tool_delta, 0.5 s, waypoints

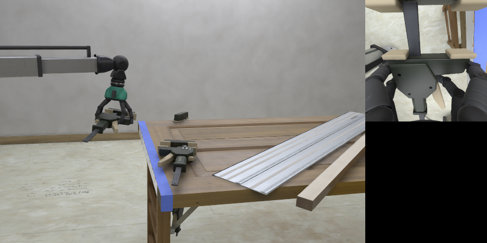R -296 390 1466, -13 99 -9, 99 12 -7, 126, tips 19 -70 146, 18 79 142, -18 26 147, -18 -67 147. Camera 1254, 1 26 97, 100 -2 0

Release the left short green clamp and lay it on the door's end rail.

R549604481502500500492t500532505i498463508m499458481r499540503
